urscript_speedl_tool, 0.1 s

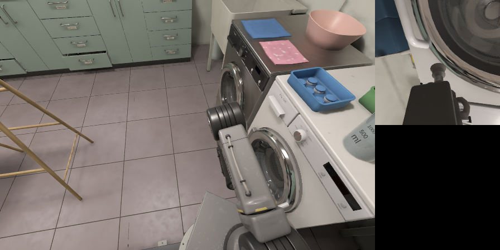R 380 798 197, 90 39 -18, 19 0 98, 40. Camera 1348, 0 81 59, 100 0 0

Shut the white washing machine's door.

speedl(in_tool([0.004, 0.015, -0.094, 0.03, 0.06, 0.04]), a=5)
rq_move(0)
